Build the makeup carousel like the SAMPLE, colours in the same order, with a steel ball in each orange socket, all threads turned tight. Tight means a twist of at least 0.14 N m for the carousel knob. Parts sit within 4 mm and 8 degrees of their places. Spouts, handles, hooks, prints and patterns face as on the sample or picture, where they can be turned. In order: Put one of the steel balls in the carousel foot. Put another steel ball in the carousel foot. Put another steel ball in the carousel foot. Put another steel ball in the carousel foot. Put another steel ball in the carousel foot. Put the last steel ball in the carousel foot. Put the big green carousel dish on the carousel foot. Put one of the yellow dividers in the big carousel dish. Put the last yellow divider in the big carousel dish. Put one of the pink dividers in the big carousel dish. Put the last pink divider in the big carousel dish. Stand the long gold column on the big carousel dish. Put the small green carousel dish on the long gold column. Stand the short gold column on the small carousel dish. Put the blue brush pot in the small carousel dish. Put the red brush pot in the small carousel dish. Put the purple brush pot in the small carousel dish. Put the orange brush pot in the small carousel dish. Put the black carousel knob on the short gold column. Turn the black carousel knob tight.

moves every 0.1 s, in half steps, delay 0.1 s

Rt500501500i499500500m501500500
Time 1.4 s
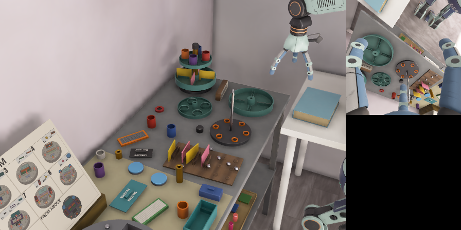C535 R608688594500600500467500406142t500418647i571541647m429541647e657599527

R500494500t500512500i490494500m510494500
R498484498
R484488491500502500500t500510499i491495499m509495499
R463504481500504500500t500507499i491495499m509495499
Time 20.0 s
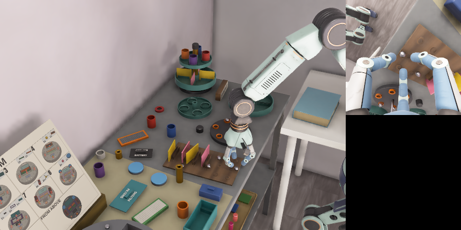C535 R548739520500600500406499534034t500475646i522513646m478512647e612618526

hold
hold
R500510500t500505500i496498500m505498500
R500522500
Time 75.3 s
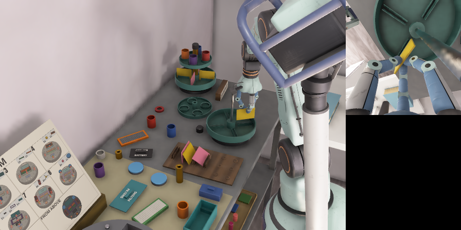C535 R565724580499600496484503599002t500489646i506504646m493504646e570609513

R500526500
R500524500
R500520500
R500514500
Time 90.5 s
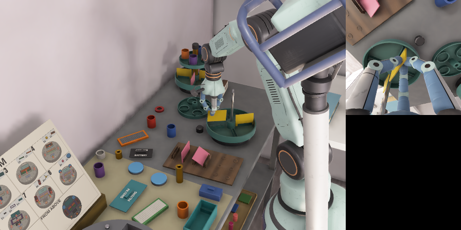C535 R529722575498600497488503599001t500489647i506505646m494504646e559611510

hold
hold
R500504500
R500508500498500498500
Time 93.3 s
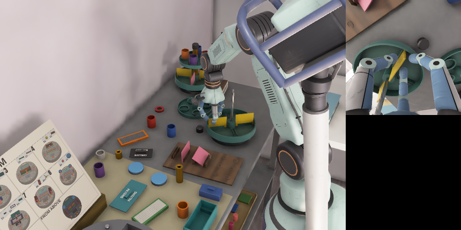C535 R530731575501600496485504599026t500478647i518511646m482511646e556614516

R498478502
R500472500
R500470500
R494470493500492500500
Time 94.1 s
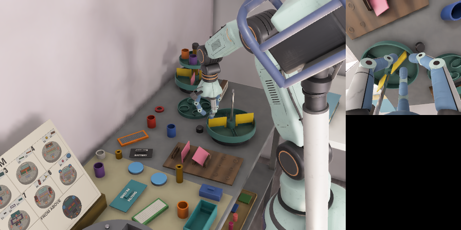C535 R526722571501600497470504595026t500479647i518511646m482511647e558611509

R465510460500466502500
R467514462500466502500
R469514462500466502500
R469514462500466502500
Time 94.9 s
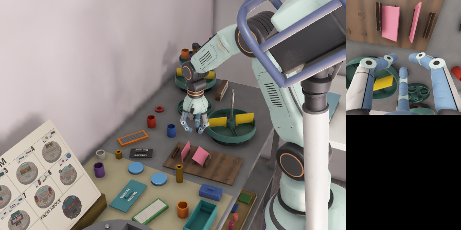C535 R512727554500600499426501568026t500479647i518511646m482511647e554609502

R469516462500466502500
R472512465500468502500
R475510471500472500500
R478510476500480500500
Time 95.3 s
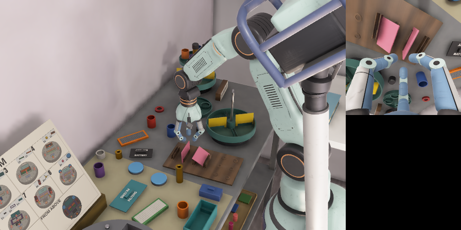C535 R505730545500600500412500547026t500479647i518511646m482511647e552610500

R484508481500488502500
R492504490
R497502497500498500500
hold
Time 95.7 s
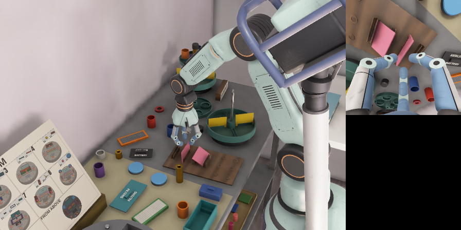C535 R503732542500600500408500540026t500479647i518511646m482511647e550610499

R500500500
Rt500502500i499500500m501499500
R500506500t500506500i496498500m504497500
R500516500
R500524500t500506500i496498500m504497500
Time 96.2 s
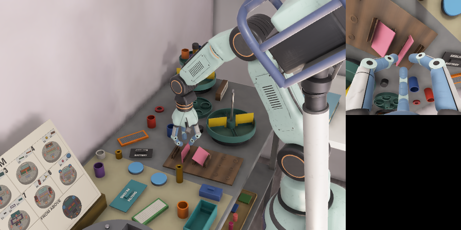C535 R503732542500600500408500539024t500481647i518510646m483510647e550610500

R500526500t500506500i496497500m504498500
R500522500t500505500i496497500m504498500
R500512500t500506500i496497500m505498500
R500506500t500501500i496498500m505497500
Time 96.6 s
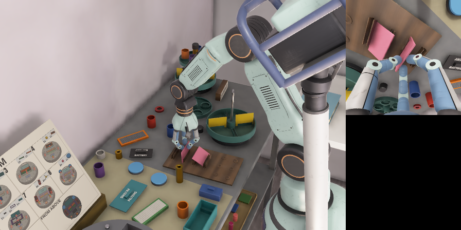C535 R503737542500600500408500539011t500488647i513507647m488507647e547612502

Ri499500500m505497500
Rm505496500
Rm506496499
Rt500505498i495497498m504497497
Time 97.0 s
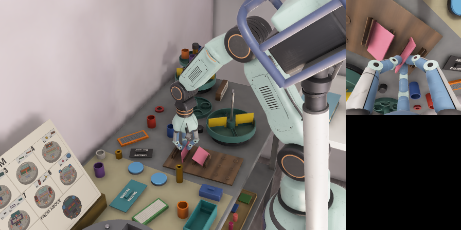C535 R502738542500600500408500539007t500488648i511506647m492506648e547613502

Rt500509496i491495496m508495494
Rt500511495i488493494m510493492
Ri491494495
Rt500510495i492494495
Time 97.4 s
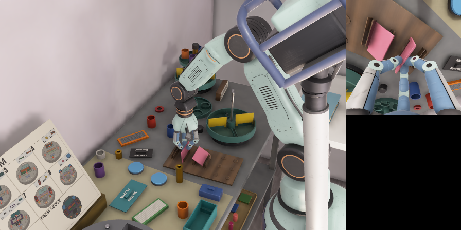C535 R503738542500600500408500539002t500490647i507505646m494505646e547613502

R500486500
R500468500
R500458500
R500460502500498500500
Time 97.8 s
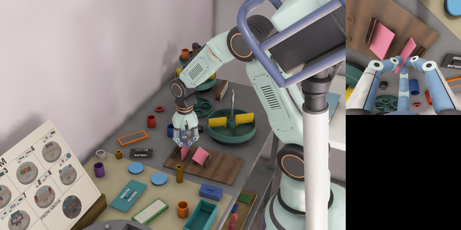C535 R503734542500600500408500540002t500490647i507505646m494505646e549611501

R504452511500494500500
R513434524500488500500
R528432543500482500500
R543446566500480500500m508492494
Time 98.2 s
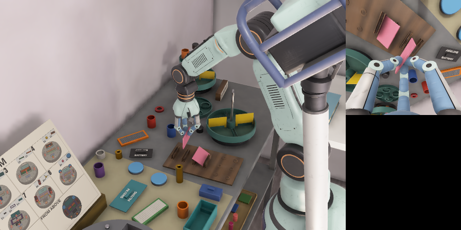C535 R505721546500600500406499533002t500490647i507505646m494505646e554608497

R551464583500478500500
R556482590500478498500
R559494592500478498500
R559500594500478500500
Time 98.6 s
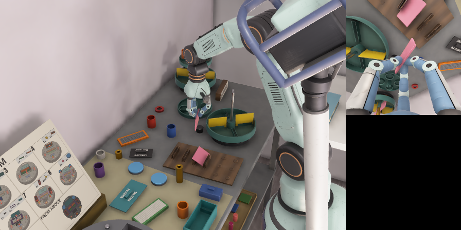C535 R516714564500600500402500517002t500490647i507505646m494505646e558607501

R559502592502478500500
R562502589502478498500
R568502579502478498500
R576502568502480500500
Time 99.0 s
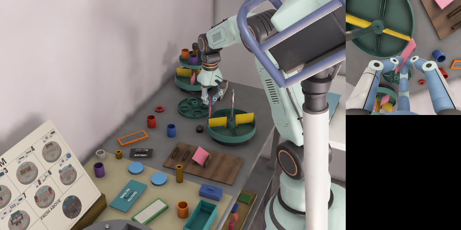C535 R529715584500600499400500500002t500490647i507505646m494505646e558612512

R578510547502482500500
R570522522502482500500
R546528504502488500500
R522528499502494498500
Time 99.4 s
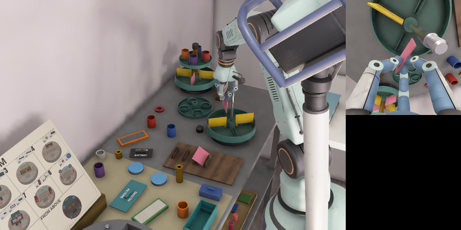C535 R544718593500600500401500487002t500490647i507505646m494505646e563614519

R506520501
R500508500500498500500
hold
hold
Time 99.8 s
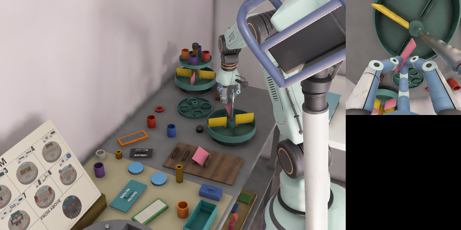C535 R546721593500600500401500484002t500490647i507505646m494505646e563615520

R500504500500500498500
R498508500t499510495i493493495m507492495
R498516500499498496500
R498522500499498494500
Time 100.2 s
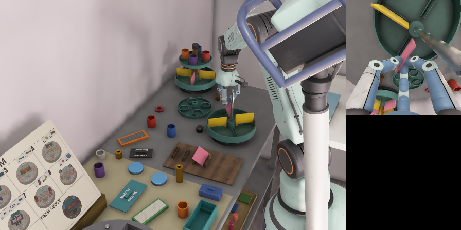C535 R546723593501600500401501484002t500490647i507505646m494505646e563615521

R498526500
R500528500
R500526500
R500520500t499511494i493494495
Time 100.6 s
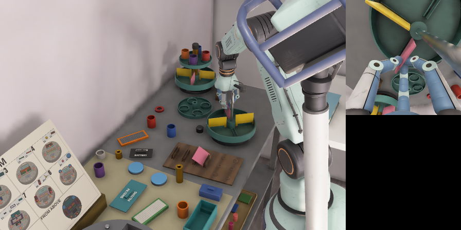C535 R546729593504600499401503483002t500490647i507505646m494505646e561617523

R500512500
R500508500
R500504500
hold
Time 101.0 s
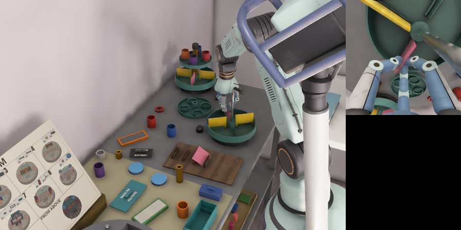C535 R546731593503600500401503483001t500490647i507505645m494505646e561618525

hold
hold
Rt499505498i497497498m503496498
Rt500499500i499500500m501500500
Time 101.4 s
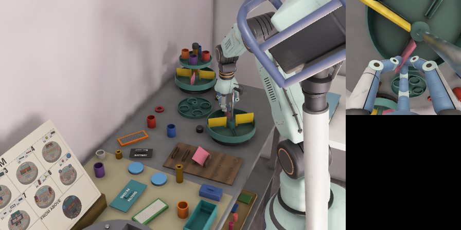C535 R546731593503600500401503483001t500490647i507505645m494505646e561618525

Rt500498500i502501500m498501500
Rt500496500i504502500m496502500
Rt500491499i509505500m489505500
Rt500485499i513506501m485507500
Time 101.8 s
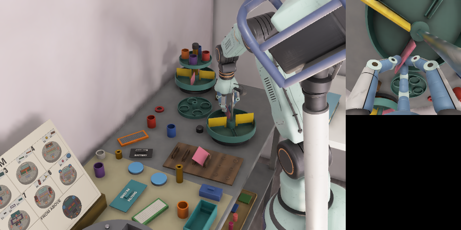C535 R546731593503600500401503483008t500486647i509507646m492506647e561618525

Rt500490500m488506500
hold
Rm497501500
Rm499500500
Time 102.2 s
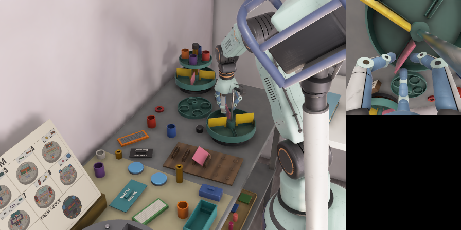C535 R546731593503600500401503483034t500474647i521512647m479513647e561618525

R500498500
R498496500
R498490500
R498480498
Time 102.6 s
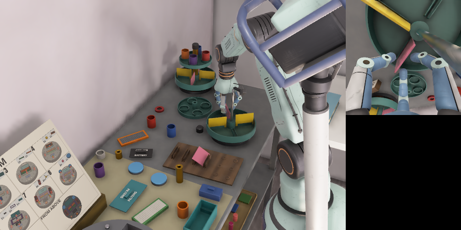C535 R545731593503600500401503483034t500474647i521512647m478513647e561618525

R498470498
R500466500
R489466498500504498500
R472462494497508495500
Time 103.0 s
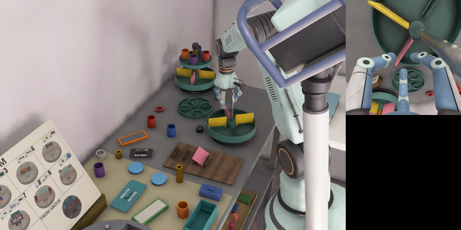C535 R545724593504600500401504484034t500474647i521512647m478513647e562616522

R450470484496514491500
R430494468495518487500
R423514447495520485500
R429518427495522485500
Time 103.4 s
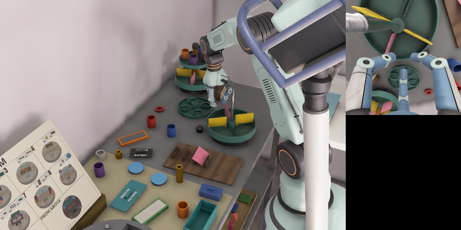C535 R533720587512599496401511495034t500474647i521512647m478513647e557616520

R443518414497524484500
R450516409497524484500
R452516408497522484500
R454518408499522484500
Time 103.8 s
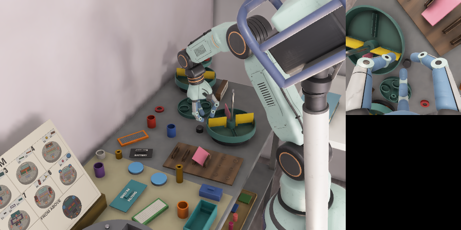C535 R521724568523597491404523512034t500474647i521512647m478513647e550617514

R453520406498524482500
R456520407498524482500
R458526417499520484500
R467532431499518486500
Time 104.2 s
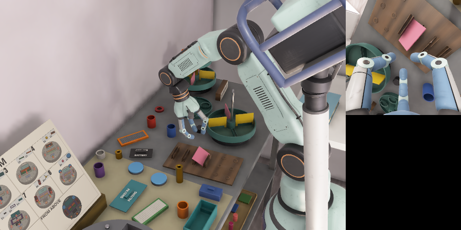C535 R512728547534593487411536528034t500474647i521512647m478513647e543618509

R477534452500514490500
R489528476499508496500
R496518493500504498500
R500508498
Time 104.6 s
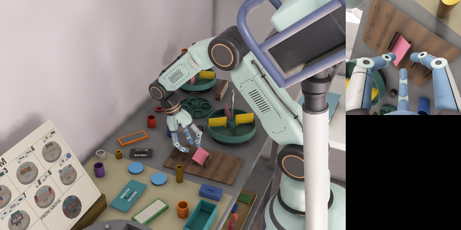C535 R508735538539591484416542535034t500474647i521512647m478513647e536622508

hold
hold
hold
R502508500
R506516499
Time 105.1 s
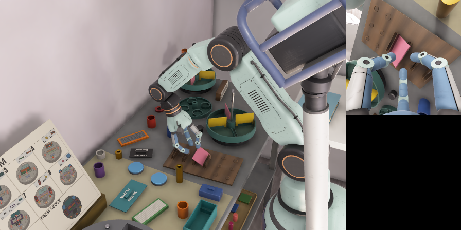C535 R508735538539591484417542536034t500474647i521512647m478513647e536622508

R510520498
R511522496
R509522496
R507518496
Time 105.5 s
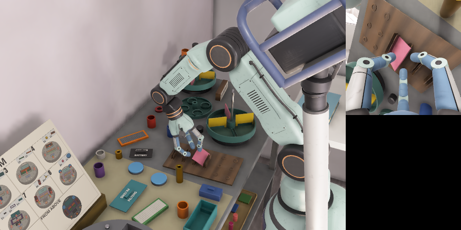C535 R510739537539591484417542536034t500474647i521512647m478513647e535623509

R505512497
R502508500
hold
R500500500
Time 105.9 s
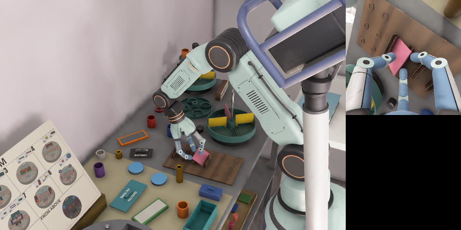C535 R511742537539591484417542536034t500474647i521512647m478513647e534624509

hold
hold
R502496500t500506500i496497500m504498500
R503492497
R507490496t500506500i495497500m504498500
